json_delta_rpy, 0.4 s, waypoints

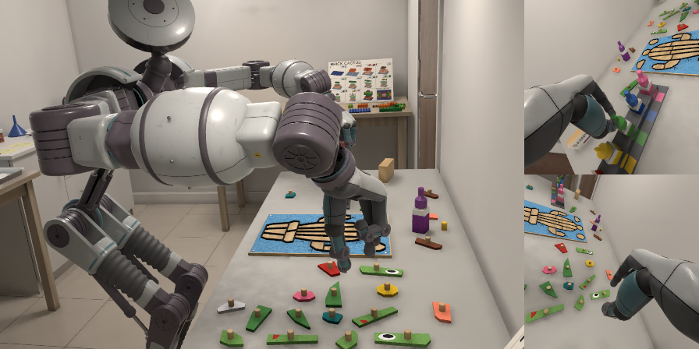R 743 -675 193, 0 0 -100, 62 78 0, 25, tips 21 26 154, 23 89 155, 9 54 93. L 674 204 127, 2 -1 -100, -81 58 -2, 0, tips 19 -46 152, 26 -73 155, 9 -56 78. Base. Camera 766 -1417 557, -21 93 -29, 98 20 -8

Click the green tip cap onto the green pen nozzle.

{"right": {"position": {"x": 0.0, "y": 0.1, "z": -0.1}, "thumb": {"thumb_x": -0.1, "thumb_y": -0.5, "thumb_z": -0.5}, "index": {"index_x": 0.6, "index_y": -0.1, "index_z": 0.0}, "middle": {"middle_x": 0.0, "middle_y": 0.1, "middle_z": 0.2}}, "left": {"position": {"x": 0.1, "y": 0.0, "z": 8.7}, "rotation": {"roll": 0.0, "pitch": 0.1, "yaw": -0.3}, "grip": 0.05, "thumb": {"thumb_x": 0.3, "thumb_y": 7.7, "thumb_z": 0.0}, "index": {"index_x": 0.3, "index_y": -7.0, "index_z": -0.3}, "middle": {"middle_x": 0.0, "middle_y": 0.5, "middle_z": 2.6}}, "base": {"forward": -0.1, "left": 0.0, "turn_left": 0.0}}
